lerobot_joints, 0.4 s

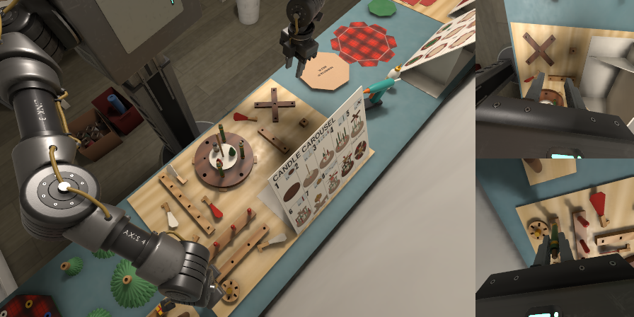R joints 88 29 -128 54 -55 20 -141, 629 -411 123, 0 -1 -100, -99 12 0, 16. L joints 108 35 -115 122 -70 4 69, 448 240 273, 0 0 -100, 96 -28 0, 40. Torso joints 823. Base. Camera 712 -303 877, -31 28 -91, 77 63 -7
{"right_j1.pos": 87.9, "right_j2.pos": 29.1, "right_j3.pos": -128.5, "right_j4.pos": 53.7, "right_j5.pos": -55.4, "right_j6.pos": 20.1, "right_j7.pos": -141.4, "right_grip.pos": 15, "left_j1.pos": 107.9, "left_j2.pos": 34.9, "left_j3.pos": -115.2, "left_j4.pos": 122.5, "left_j5.pos": -69.9, "left_j6.pos": 4.4, "left_j7.pos": 69.1, "left_grip.pos": 36, "t1.pos": 823.1, "forward.pos": 0.0, "left.pos": 0.0, "turn_left.pos": 0.0}

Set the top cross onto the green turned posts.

{"right_j1.pos": 93.8, "right_j2.pos": 37.5, "right_j3.pos": -123.5, "right_j4.pos": 79.9, "right_j5.pos": -59.6, "right_j6.pos": 7.8, "right_j7.pos": -129.5, "right_grip.pos": 0, "left_j1.pos": 96.7, "left_j2.pos": 35.6, "left_j3.pos": -119.2, "left_j4.pos": 124.1, "left_j5.pos": -65.9, "left_j6.pos": -9.2, "left_j7.pos": 73.9, "left_grip.pos": 60, "t1.pos": 825.1, "forward.pos": 0.0, "left.pos": 0.0, "turn_left.pos": 0.0}
